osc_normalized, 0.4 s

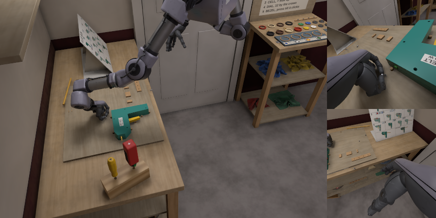R 222 -64 1049, -37 43 -82, 92 6 -39, 96, tips 15 -12 123, 26 105 124, 5 106 125, -16 106 122, -40 102 103. L 366 481 873, -20 -1 -98, -31 95 6, 0, tips 15 -37 108, 22 -55 109, 5 -44 68, -11 -41 61, -27 -39 55. Base. Camera -431 1170 1846, 39 -62 -68, -87 -50 -4

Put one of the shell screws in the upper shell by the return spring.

[0.000, 0.000, 0.000, 0.000, 0.000, 0.000, -1.00, 0.000, 0.000, 0.000, 0.000, 0.000, 0.000, 0.000, 0.000, 0.000, 0.000, 0.000, 0.000, 0.000, 0.000, 0.000, -0.004, 0.004, 0.091, 0.000, 0.000, 0.000, 1.00, 0.000, 0.000, 0.000, 0.000, 0.000, 0.000, 0.000, 0.000, 0.000, 0.000, 0.000, 0.000, 0.000, 0.000, 0.000, 0.000, 0.000, 0.000]
